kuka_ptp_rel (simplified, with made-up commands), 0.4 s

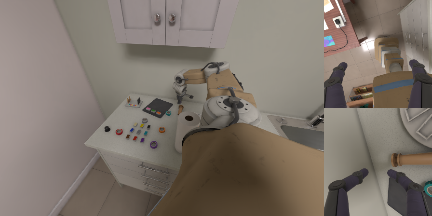R joints 87 85 -110 70 -52 -29 -12, 284 -810 107, 9 -63 -77, 10 78 -62, 39, tips 0 -28 146, 0 27 147. L joints 158 13 -116 94 -83 65 -111, 304 166 456, 0 0 -100, 0 -100 0, 126, tips 0 75 146, 0 -74 147. Torso joints 638. Base. Head -61 38. Camera 57 -79 609, 38 -68 -62, -87 -49 0

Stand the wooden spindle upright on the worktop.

R: PTP_REL {A1 -3.09, A2 1.01, A3 2.80, A4 3.06, A5 -0.80, A6 0.19, A7 27.77}
R: GRIP(39.6)
